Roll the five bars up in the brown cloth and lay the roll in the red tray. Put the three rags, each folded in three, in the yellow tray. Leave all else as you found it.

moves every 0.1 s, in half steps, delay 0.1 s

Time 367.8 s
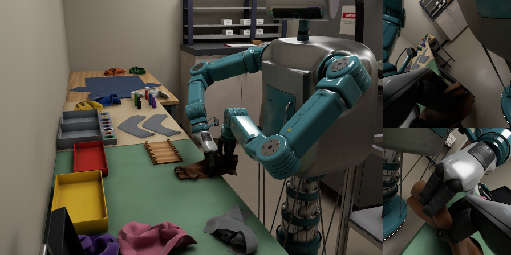C519 R516648569501600498532497405026t516528625i521568625m504569625e512576659 L531641574500600500528500404006t516464625i521443625m504442625e556601481

L500504500i501498500
L500506500t500506500i500493500m500495500
Rt501516496 L500506500t500502500i500497500m500498500
Rt501515496i500490498 L500506500t500506500i500494500m500495500
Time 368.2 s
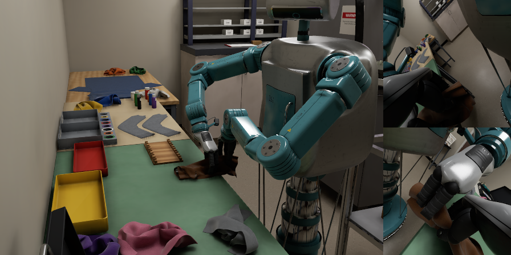C519 R516648569501600498532497405025t516528624i521568625m504568625e512576659 L531642574500600500528500404012t516466624i521440625m504439625e556601481

Rt500513497i500491498m500496499 L500506500t499504500i500498500m500498500
L500506500t499508500i500495500m500496500
L498506500t499505500i500498500m500498500
Rt501514496 L498506500t499507500i500497500m500496500
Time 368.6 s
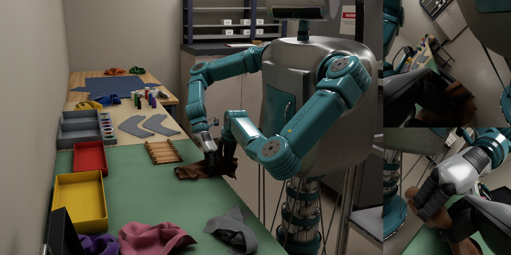C519 R516648569501600498532497405025t516528624i521568625m504568625e512576659 L532643574500600500528500404021t515472624i521435625m504435625e556602482

Rt501515496i500490498m500495499 L500506500i500498500
Lt499505500i500497500m500497500
Rt501516496i500489498 L500504500t500504500i500497500m500497500
L500506500t500501500
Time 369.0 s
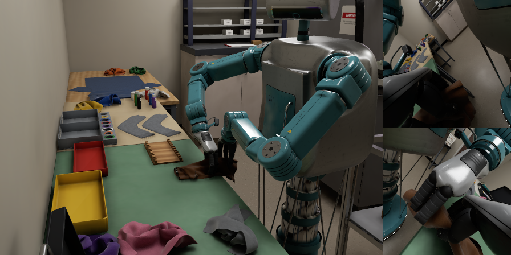C519 R516648569501600497532497405025t516528624i521568625m504568625e512576659 L532644574500600500528500404030t515478624i521432625m504432625e557602482

L500506500i500497500m500497500
L500504500
Ri499489497 L498504500t500501500i500497500m500498500
L498506500t500501500
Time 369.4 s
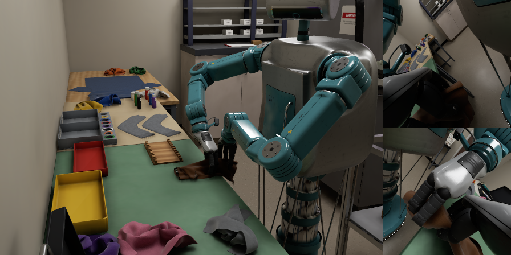C519 R516648569501600497532497405025t516528624i521568626m504568625e512576659 L532645574500600500528500404034t515478624i521429625m504429625e557602482

Rt500513497i499491498 L500506500t500502500i500497500m500497500
Rm500496499 Lt500503500
R499510502t500511497i500493498 Lt500502500
Ri500492498
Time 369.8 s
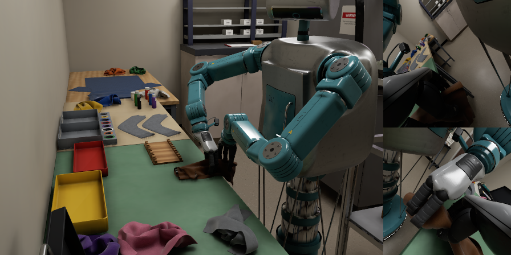C519 R516648569501600497532497405025t516528624i521568625m504568625e512576659 L532646574500600500528500404039t515480624i521426625m504426625e557603482

Rt500512497 Lt500502500i500498500m500498500
Lt500503500i500497500m500497500
Rt501514496i500491498
Rt501515496i500490498m501495499
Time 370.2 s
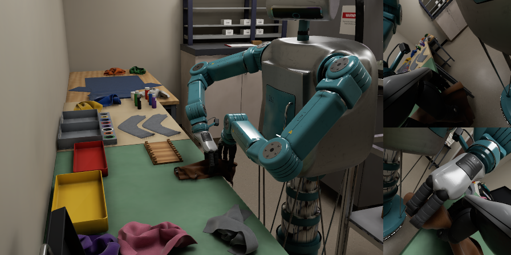C519 R516648569501600498532497405026t516528624i521568625m504568625e512576659 L532646574500600500528500404044t515483624i521424625m504423625e557603482

Rt501516496 Lt500502500i500498500m500498500
Ri500489498 Lt500502500i500498500m500498500
hold
hold
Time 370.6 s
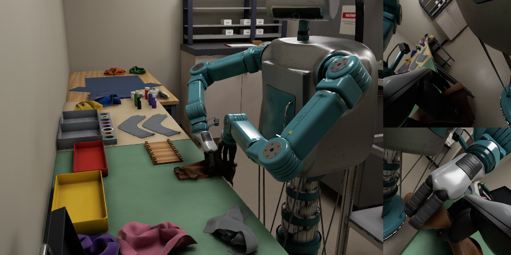C519 R516648569501600498532497405025t516528624i521568625m505568625e512576659 L532646574500600500528500404048t515485624i521422625m504421625e557603482

Ri499489497 Lt501502500i500498500m500498500
Lt501503500i500497500m500497500
Rt500515496i499490497
Rt500514496 Lt500502500
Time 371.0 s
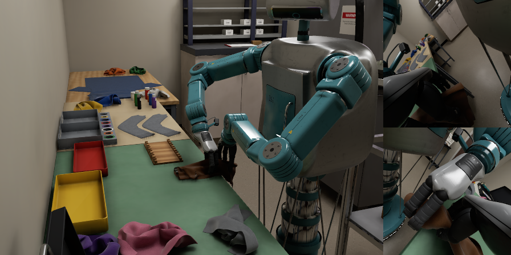C519 R516648569501600498532497405025t516528624i521568625m505568625e512576659 L532646574500600500528500404053t515487624i521419625m504419625e557603482

Rt500513497i500492498m500496499
Rt500512497
Rt500511497
Rt500508498i500494499m500497499
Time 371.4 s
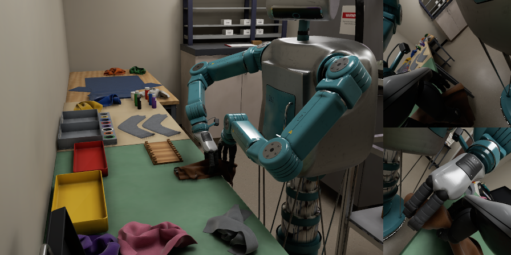C519 R516648569501600498532497405025t516528624i521568625m505568625e512576659 L532646574500600500528500404055t515488624i521419625m504418625e557603482

Rt500507499i500495500m500498500
hold
Rt500509498i499494499m500497500
Rt500510497i499493498m500496499
